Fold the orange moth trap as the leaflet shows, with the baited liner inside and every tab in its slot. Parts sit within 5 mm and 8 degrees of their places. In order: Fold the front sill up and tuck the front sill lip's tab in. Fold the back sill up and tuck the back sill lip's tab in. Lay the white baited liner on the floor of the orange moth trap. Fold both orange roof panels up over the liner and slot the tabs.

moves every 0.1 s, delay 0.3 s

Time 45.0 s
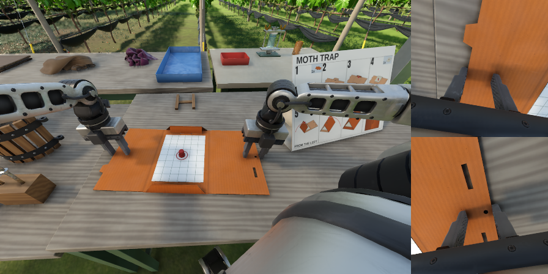C544 R539597328491600500600509496043e609535298 L429597331508600500600492497041e415519263 E467544

R489479501501499502507 L514485499500501497497
R490486501 L513490499
R495499500500500503500 L509500500
R499511500 L505510500
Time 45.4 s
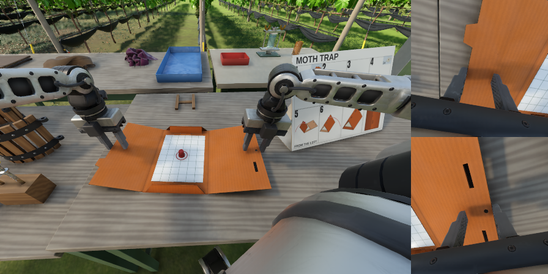C544 R536587328492600500600508496043e607533300 L430589331507600500600493498042e415515263 E467544

R502518500 L503517500
R504519500 L501518500
R504516500 L500515500
R506511500 L498511500
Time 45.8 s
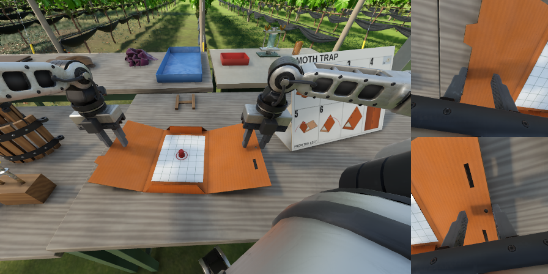C544 R536587328492600500600508496043e608534300 L430589331508600500600492497041e415515263 E467544

R509505500 L493505500
R513499500500500500490 L487499500500500499491
R515498499 L485498500
R515500499500500500482e507509484 L485500500500500500482
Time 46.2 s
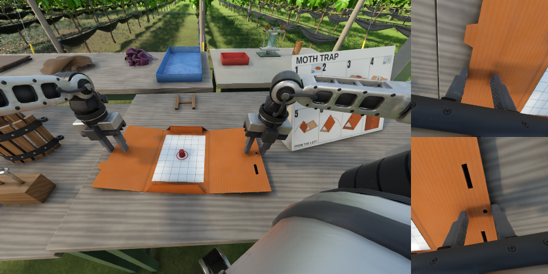C544 R540594328490599500599510497040e610536295 L429595331510600500599490496039e414520263 E467544

R513501500 L487501500e499501500
R509502500 L490501500e501500502
R505501500
L499501500
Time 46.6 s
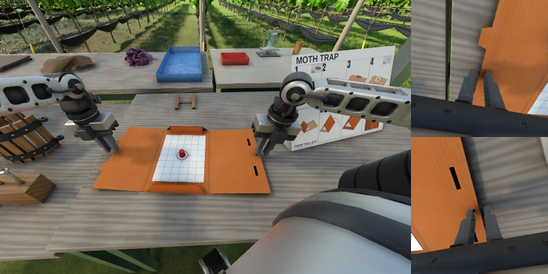C544 R545594327489599500599511497012e613538290 L423595332510599500599490497011e413521262 E467544

R500500500
R500500500500500500488 L500500500500500500488
L500500500
hold
